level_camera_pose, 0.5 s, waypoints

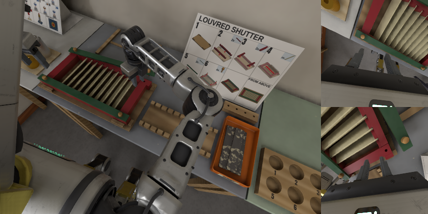R -65 528 394, 0 100 -1, 68 1 73, 30. L -434 444 396, 0 100 0, 98 0 -18, 60. Base. Camera 1486, 5 89 46, 100 -6 0
R484632349500600499568501573030 L392611349500600500598500482060 B500500500

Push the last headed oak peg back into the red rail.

R494633371500600500544500590030
